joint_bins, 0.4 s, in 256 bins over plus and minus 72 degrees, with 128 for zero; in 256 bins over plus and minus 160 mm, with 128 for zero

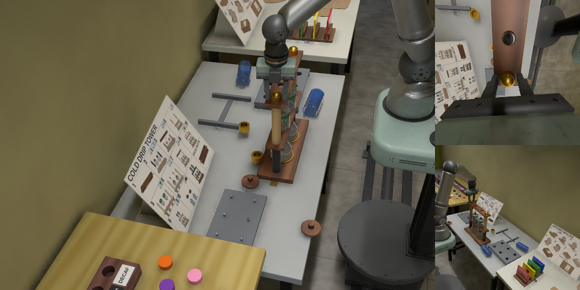R joints -8 14 22 110 -6 58 116, 435 208 346, 0 0 -100, -99 -13 0, 41. Torso joints 539. Camera 178 1348 1217, 28 -69 -67, -95 -30 -8

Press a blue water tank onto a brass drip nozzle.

139 129 141 128 124 128 56 96 128
